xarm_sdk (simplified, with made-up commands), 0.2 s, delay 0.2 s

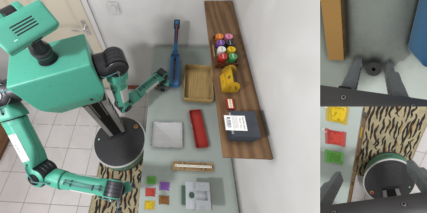R 570 74 195, 0 0 -100, 0 -100 0, 110. L -95 550 13, 1 0 -100, 50 86 0, 38. Base. Camera 678 285 1229, -45 13 -88, 35 94 -4
right.set_servo_cartesian([569.9, 74.5, 195.3, 179.9, -0.2, 0.1])
right.set_gripper_position(850)
left.set_servo_cartesian([-95.4, 549.9, 12.9, 179.8, 0.5, 149.7])
left.set_gripper_position(294)
base.move(0.0, 0.0, 0.0)

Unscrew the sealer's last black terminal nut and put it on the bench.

right.set_servo_cartesian([570.0, 74.4, 195.4, 179.9, -0.2, 0.1])
left.set_servo_cartesian([-99.5, 553.5, 73.9, 179.8, 0.5, 148.5])
